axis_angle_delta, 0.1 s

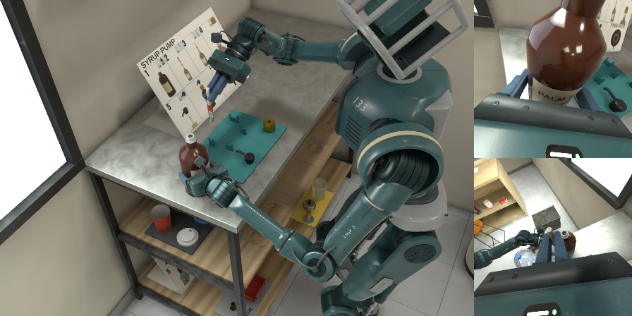R 497 -71 326, 54 62 -57, 75 -66 -1, 8. L 561 -38 78, 51 -79 -35, -84 -54 0, 85. Base. Camera 311 1024 1140, 8 -72 -69, -100 -5 -7

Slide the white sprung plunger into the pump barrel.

right position: 1.1 0.5 -0.1; rotation: -0.88 0.47 0.00 0.7; gripper: 0.0
left position: 0.0 0.0 0.0; rotation: 0.81 0.45 0.36 0.1; gripper: 7.5
base: 0.0 0.0 0.0
